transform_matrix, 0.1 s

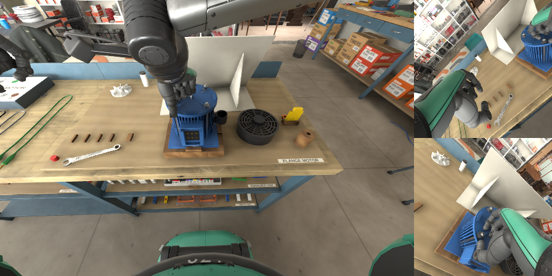R 435 66 177, 0 0 -100, 100 1 0, 14, tips 18 25 107, 17 66 107, 7 43 70, -10 40 61, -21 40 54. L 375 326 276, 0 0 -100, -98 18 0, 11, tips 17 -28 107, 18 -66 108, 6 -43 74, -10 -40 66, -22 -39 59. Base. Head -2 43. Camera 144 -3 411, 63 -2 -78, -3 -100 0
right matrix: -0.008 1.000 -0.004 0.435 1.000 0.008 -0.004 0.066 -0.004 -0.004 -1.000 0.177; gripper: 0.014; thumb: 0.018 0.025 0.107; index: 0.017 0.066 0.107; middle: 0.007 0.043 0.070; ring: -0.010 0.040 0.061; little: -0.021 0.040 0.054
left matrix: -0.181 -0.984 0.002 0.375 -0.984 0.181 -0.004 0.326 0.003 -0.002 -1.000 0.276; gripper: 0.011; thumb: 0.017 -0.028 0.107; index: 0.018 -0.066 0.108; middle: 0.006 -0.043 0.074; ring: -0.010 -0.040 0.066; little: -0.022 -0.039 0.059
base: 0.000 0.000 0.000
head: -0.034 0.749

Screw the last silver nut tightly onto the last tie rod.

right matrix: -0.461 0.887 -0.004 0.437 0.887 0.461 0.003 0.067 0.005 -0.002 -1.000 0.177; gripper: 0.013; thumb: 0.018 0.027 0.107; middle: 0.006 0.043 0.074; ring: -0.010 0.041 0.065; little: -0.022 0.039 0.058
left matrix: -0.180 -0.984 0.001 0.375 -0.984 0.180 -0.003 0.327 0.003 -0.001 -1.000 0.275; index: 0.018 -0.065 0.108; little: -0.021 -0.039 0.059
